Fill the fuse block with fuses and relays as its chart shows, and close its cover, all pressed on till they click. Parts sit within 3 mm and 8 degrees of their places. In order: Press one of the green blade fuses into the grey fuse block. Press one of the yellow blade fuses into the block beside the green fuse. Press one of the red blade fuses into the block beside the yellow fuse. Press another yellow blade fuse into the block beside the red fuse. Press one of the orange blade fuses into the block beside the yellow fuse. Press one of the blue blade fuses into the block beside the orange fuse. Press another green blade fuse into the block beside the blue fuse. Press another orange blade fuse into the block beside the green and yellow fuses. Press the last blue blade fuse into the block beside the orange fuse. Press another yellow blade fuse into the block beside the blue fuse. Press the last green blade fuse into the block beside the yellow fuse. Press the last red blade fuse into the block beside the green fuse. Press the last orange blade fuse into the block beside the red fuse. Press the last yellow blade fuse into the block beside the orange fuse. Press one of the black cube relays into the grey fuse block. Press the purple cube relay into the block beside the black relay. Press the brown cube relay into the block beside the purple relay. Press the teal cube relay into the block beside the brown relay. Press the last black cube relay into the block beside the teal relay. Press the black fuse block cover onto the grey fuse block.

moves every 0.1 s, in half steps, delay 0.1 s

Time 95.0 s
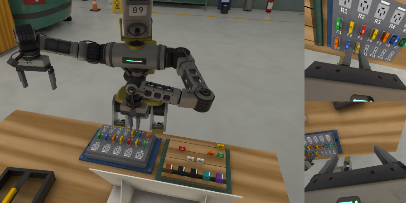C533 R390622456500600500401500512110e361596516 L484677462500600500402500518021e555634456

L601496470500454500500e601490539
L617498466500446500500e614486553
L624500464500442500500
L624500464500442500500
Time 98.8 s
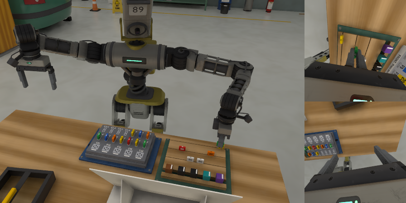C533 R390622456500600500401500512110e361595516 L574676436500600500472500404008e607623500

L404482528500540500500
L388492531500548500500
L381498533500552500500e470510445
L381500535502550501500e463506437
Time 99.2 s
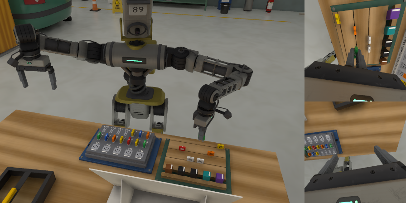C533 R390622456500600500401500512110e361595516 L553673442500600499443500418008e604625494

L381500535502550501500e455514432
L381500533500550500500e443518426
L381500533499550502500e432516426
L381500533500550500500e420514424
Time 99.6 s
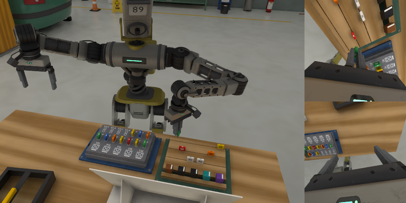C533 R390622456500600500401500512110e361595516 L527673449500600500417500445008e594628479

L381500535502552501500e407514426
L381500533502550501500e399510432
L381500533499550502500e392506441
L383500534499550502500
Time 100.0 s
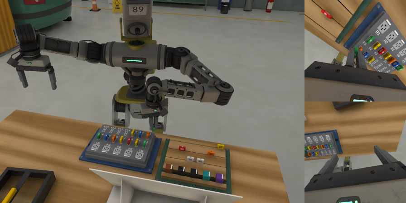C533 R390622456500600500401500512110e361595516 L501673456501600500402501479008e575630463

L393502531499546502500
L404506528499540502500
L425516521499532502500
L445526517500524500500
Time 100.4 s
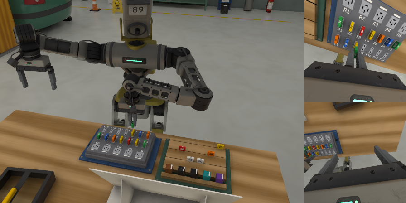C533 R390622456500600500401500512110e361595516 L479674462500600500401500512008e552631455

L466538511500516500500
L479542506499508502500
L491530502
hold
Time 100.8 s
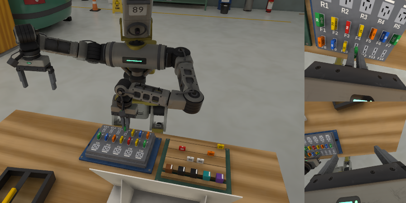C533 R390622456500600500401500512110e361595516 L472682465500600500402500522008e543635454

L500500500500500500500
hold
L500500500
L500504500
L500508500
L500512500
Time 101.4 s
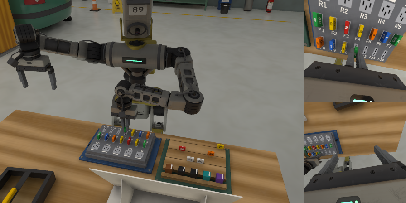C533 R390622456500600500401500512110e361595516 L472683464500600500402500522008e543636454

L500512500
L500510500
L500510500
L500514500
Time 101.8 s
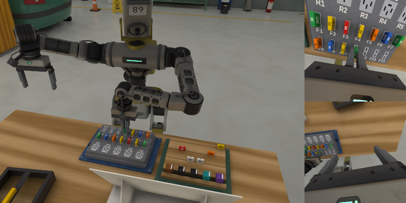C533 R390622457500600500401500512110e361595516 L472685464500600500403500522008e543637455

L500516500
L500516500
L500518500
L500522500
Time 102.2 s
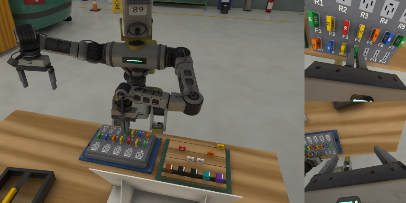C533 R390622457500600500401500512110e361595516 L472686464500600499403500522008e543637455

L500522500
L500518500
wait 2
L500510500
L500502500500500500513
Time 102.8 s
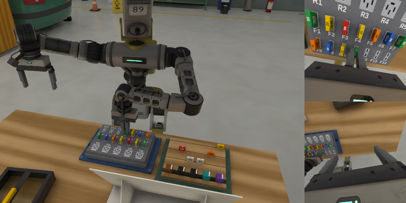C533 R390622457500600500401500512110e361595516 L472687464500600500403500522008e543638455

L500500500
hold
L500498500
hold
